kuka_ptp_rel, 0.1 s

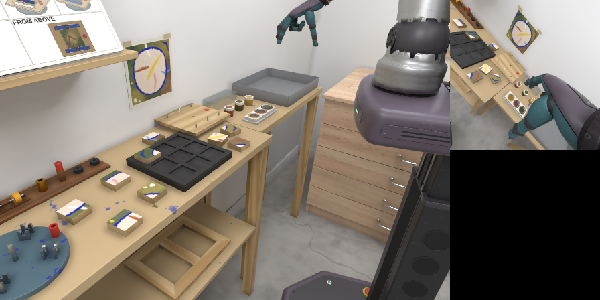R joints 80 14 20 114 42 42 -90, 344 -302 1187, 0 0 -100, 100 0 0, 96, tips 15 -12 123, 24 105 124, 6 106 125, -10 39 71, -22 39 65. Torso joints 847. Base. Camera 238 819 1385, 26 -83 -49, -95 -31 2

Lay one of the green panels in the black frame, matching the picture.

SET_ring({ring_x 0.0, ring_y 0.5, ring_z -2.1})
